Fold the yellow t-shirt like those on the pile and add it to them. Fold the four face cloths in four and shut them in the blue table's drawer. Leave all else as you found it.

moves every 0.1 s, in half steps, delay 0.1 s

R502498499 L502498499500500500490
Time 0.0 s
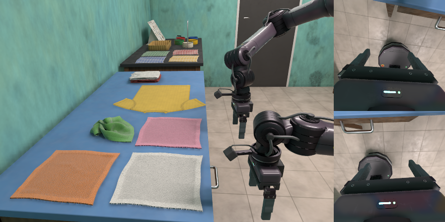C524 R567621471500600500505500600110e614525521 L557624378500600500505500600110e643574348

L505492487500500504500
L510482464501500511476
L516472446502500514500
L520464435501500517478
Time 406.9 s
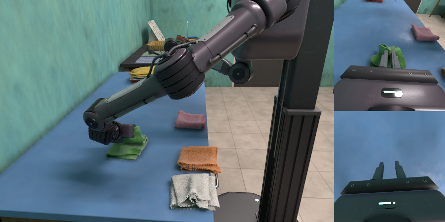C524 R483599556464593509524500597032e580574516 L459612466521543588597500477009e507536385

L499498482
L500498488500502500523
L498494485
L496490481
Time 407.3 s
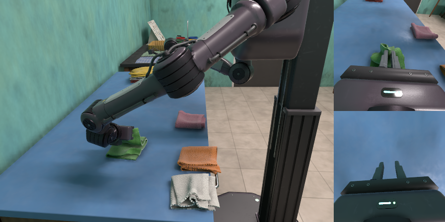C524 R483599556464593509524500597032e580574516 L458612462521543588597500476011e506534384

L498488485494500501500
L501486490486500503500
L501482493481500506500
L502480495478500505500
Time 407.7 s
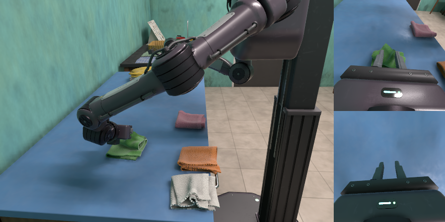C524 R483599556464593509524500597032e580574516 L457609459520549585597500477032e507531380

L503480496475500505500
L503478501472500507500
L504478507470500508500
L504480511470500508497
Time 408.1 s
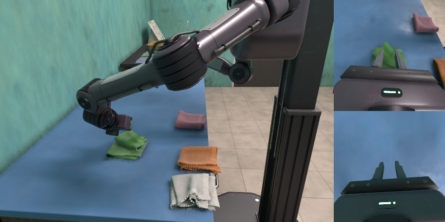C524 R483599556464593509524500597032e580574516 L457605458517566573597500477032e507526376

L506484515470502508500e481470511
L509486520467502507492
L508490523467500507500
L507494526468500509488
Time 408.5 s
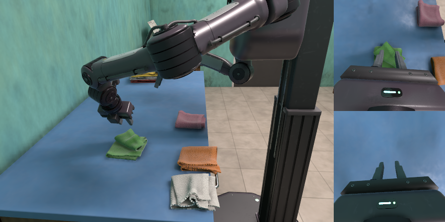C524 R483599556464593509524500597032e580574516 L458602462514582555597500476032e503520379

L508498523468500509500
L508498523470500508485
L507498521472502507500
L506500519472502507497
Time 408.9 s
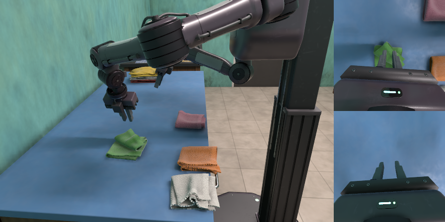C524 R483599556464593509524500597032e580574516 L459602467509593535597500476016e497517388

L506502519473500506500
L507500517476500506497
L508500514480500505500
L506500510484500504500
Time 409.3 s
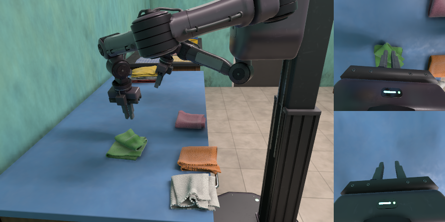C524 R483599557464593509524500597032e580574516 L460602471504599516597500476009e494515400

L503500505490500503500
hold
hold
hold
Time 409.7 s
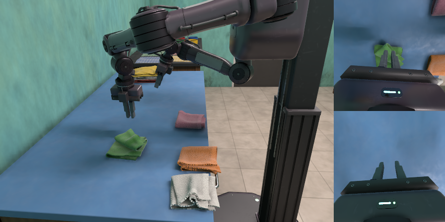C524 R483599557464593509524500597032e580574516 L460602472503599510597500476009e493514403

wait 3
L503500498
hold
hold
L502498499
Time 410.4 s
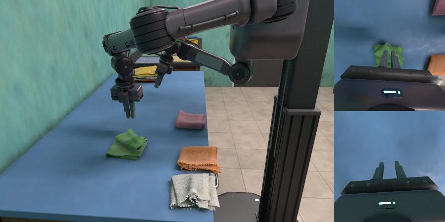C524 R483599557464593509524500597032e580574516 L461603472503599511597500476009e493515403

hold
L503500505496500500500
L507502517492500502500e494492538
L508506527489500504500e492484555
L510512534486500503500e493486570
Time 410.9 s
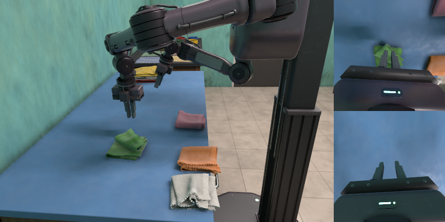C524 R483599556464593509524500597032e580573516 L461603475502600505597500476009e492513409

L511522535484500504500
L508530535482500505500
L506536527481500506500
L504542519481500506500
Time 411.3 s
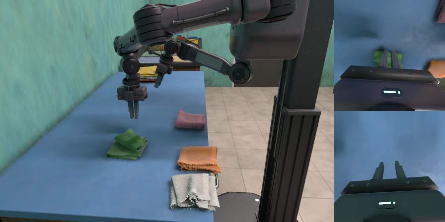C524 R483599557464593509524500597032e580574516 L463610483498600492597500476009e493514427

L502546508482500505500
L501544497482500505500
L500540491484500504500
L499532489489500504500
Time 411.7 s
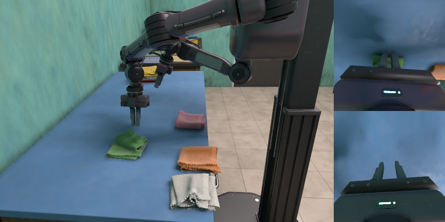C524 R483599557464593509524500597032e580574516 L462620483495597478597499476009e499520442

L497518486492500502500
L493502479497500502500
L491492475
L490490474
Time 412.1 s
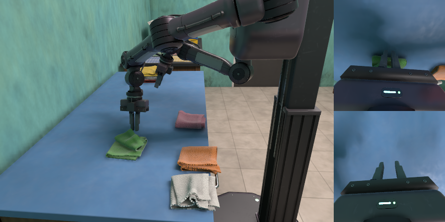C524 R483599557464593509524500597032e580574516 L460622480494597475597500476009e500521442

L488488475
L489486476
L490484478
L487484477
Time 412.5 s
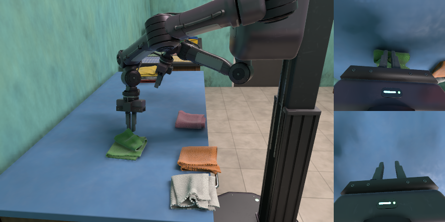C524 R483599557464593509524500597032e580574516 L458620475494597475597500476009e497519437

L487486477
L489490476503500498500
L489494476506500499500
L486494476506500499500
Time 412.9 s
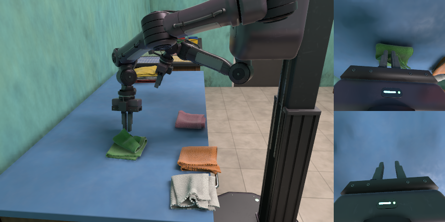C524 R483599557464593509524500597032e580574516 L454618470495597477597500476009e495518432

L488496475508500498500
L490498474510500497500
L492502473510500497500
L490502474509500500500
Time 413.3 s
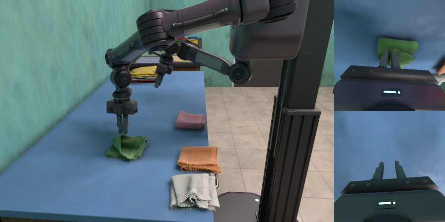C524 R483599557464593509524500597032e580574516 L451617465496598483597499476009e493517424

L492504473509500500500
L494504473511500499500
L496506472511500496500
L494506473511500496500
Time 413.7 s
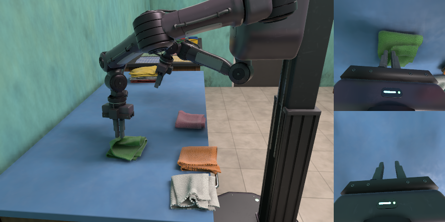C524 R483599557464593509524500597032e580574516 L449619459498600491597500476009e493517415

L497504479508500498500
L500500491504500500500
hold
hold
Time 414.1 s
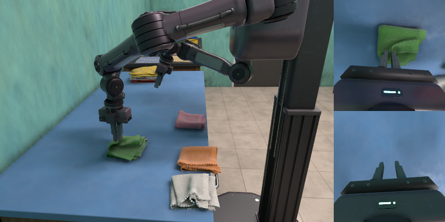C524 R483599556464593509524500597032e580574516 L449619457499600495597500476009e493517411

hold
hold
hold
L504500486503500501500e499492489
L505504476506500499500e501496474
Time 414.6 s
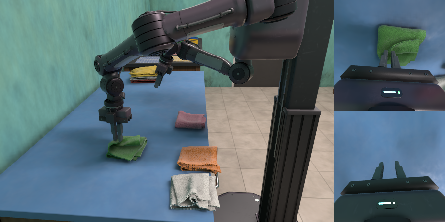C524 R483599557464593509524500597032e580574516 L449620457499600495597500476009e493516409

L507504471508500498500
L507506471508500498500
L507504471506500499500
L509500475506500499500
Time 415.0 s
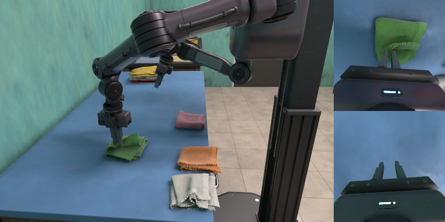C524 R483599556464593509524500597032e580574516 L449621451500600500597500476009e494517401

L510498476506500499500
L510498476506500499500
L507498484504500500500
hold
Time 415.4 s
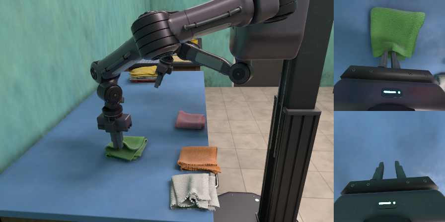C524 R483599556464593509524500597032e580574516 L451621445501600504597500476009e495516394

hold
hold
L500496491
L497490479
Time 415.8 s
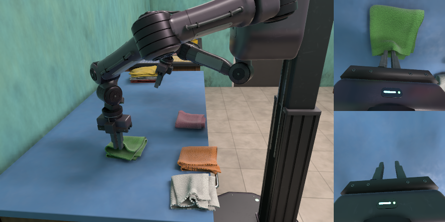C524 R483599557464593509524500597032e580574516 L451621445501600505597500476009e495516394

L496482472
L496476472498498501500
L498468485
L499462498497500499506
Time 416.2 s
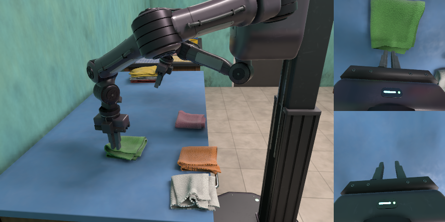C524 R483599556464593509524500597032e580574516 L450617440501600504597500477009e496513390

L503462517
L507470533497500499513
L507482542
L509494545498500501518
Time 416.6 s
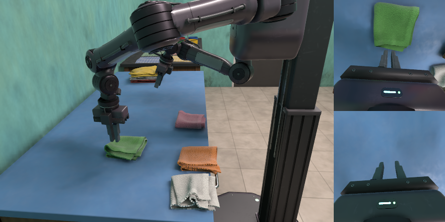C524 R483599556464593509524500597032e580574516 L450610444501600503597500477019e494511393

L510506543498500501500
L508514539498500501506
L506520531498500501500e493508541
L505524522498500501504
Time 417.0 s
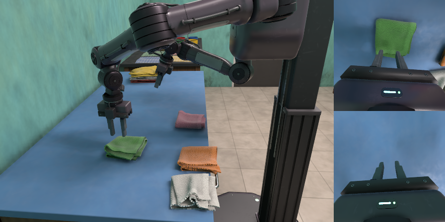C524 R483599557464593509524500597032e580573516 L451612454500600501597500477036e493513401

L505524513498500501500
L504524507
hold
L503502501
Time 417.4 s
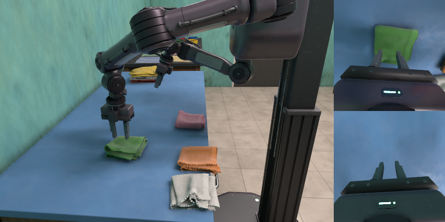C524 R483599557464593509524500597032e580573516 L452617456500600500597500477040e493515404

hold
hold
R509500488 L502506499
R517502477501498497500 L502514499
R523502471500498496500 L503520498
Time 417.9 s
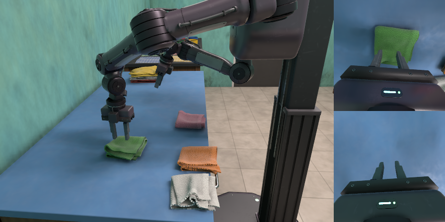C524 R484599555464593509524500597032e583573516 L452619457500600500597500477040e493516405

R528502468499498494500 L502522499
R531504465499498494500 L502522499
R530506460499498494500 L502522499
R534508458498498492500 L502520499500502500500
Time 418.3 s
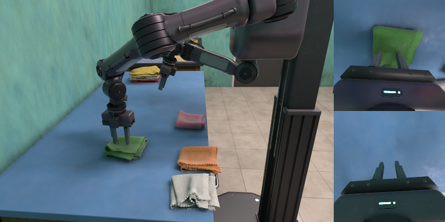C524 R490600548469595508522499598032e589573516 L452624456500600500597500477040e494519407

R536508454498496492503 L503514501
R535510453498496492500 L508508507
R538512453498496492506 L515504515500498500500
R538514453498496492500 L521502521500496500500
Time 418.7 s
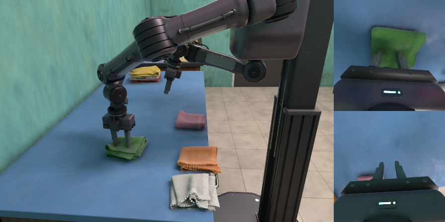C524 R498603537474596506520499598033e597571517 L452626457500600500597500476040e494520408

R537516452498496492500 L523502524
R537518452498498492500 L526502527500498500500
R538520453498498492500 L527502528500496500500
R537524456498496492500 L529502527
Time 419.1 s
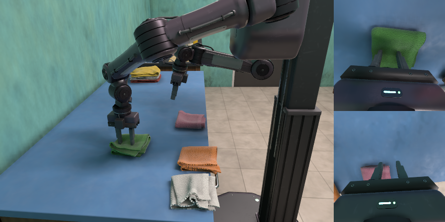C524 R506606527480598504517499598038e605569522 L457626463500600500598500479040e494521410

R536526457498496492503 L532502528500496500500
R533530461498496492500 L534502529
R530534463498496492500 L539502529500498500500
R526538469498498492500 L541502525500496500500
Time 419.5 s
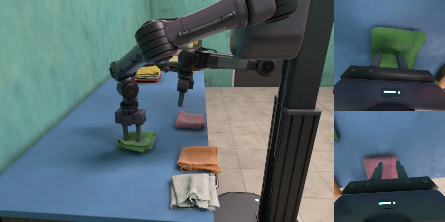C524 R513613518486599503514499599039e609568528 L463626469499600500598501481040e494523412

R521538477499498494500 L545502523501496497500
R515538482499498494500 L548502521501496497500e501504506
R511536487497498495500 L549502518500496500500
R508534493498498497500 L552502515500496500500
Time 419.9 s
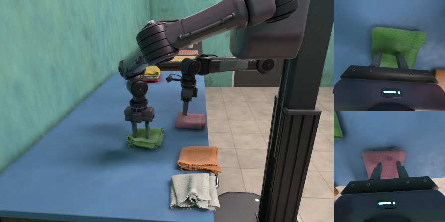C524 R517621513491600502513499599041e608568532 L472626474500600500599500484040e495524412

R507530496500498496500 L554502511
R512516500499498498497 L555502508500498500500
R519504505500498500490 L554502506500498500500
R528502509500500500490 L555502504499498498500
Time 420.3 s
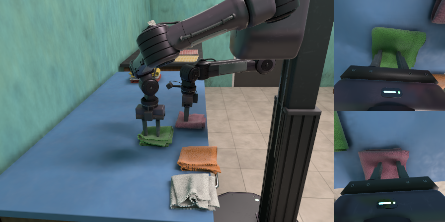C524 R519626513493600501512500599040e609567534 L482626476499600500599501486040e495526411

R532502512500500500490 L556502501499498498500
R533502514 L557502500
R530502513 L556502498
R527502512 L553502496
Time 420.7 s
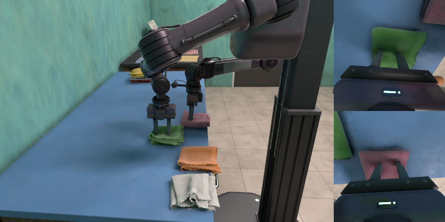C524 R525626515492600501511500599034e615564536 L494626477500600500599500487040e497528409

R524502510502500499509 L552502494500498500500e503506496
R516502505 L552502494
L550502495
L550504495
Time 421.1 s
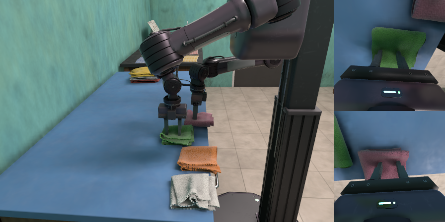C524 R528626517493600501511500599040e618562538 L504626476499600500599501488040e497530409

L547502494
L547502494
L545502495
L541502495
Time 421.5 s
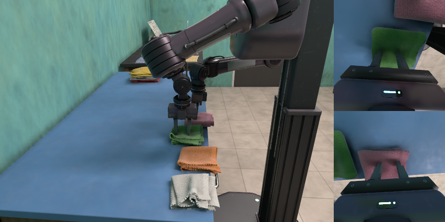C524 R528626517493600501511500599040e618562538 L514626476499600500599501488040e498532409

L539502496
L537502496
L535502497
L532502496
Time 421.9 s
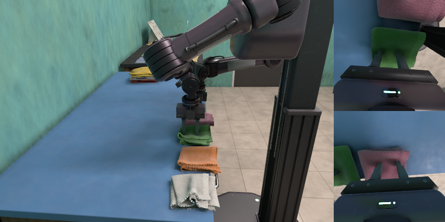C524 R529626517493600501511500599040e618562538 L521626475499600500599501488040e499534409

L528502496
L517502497
L508502498
hold
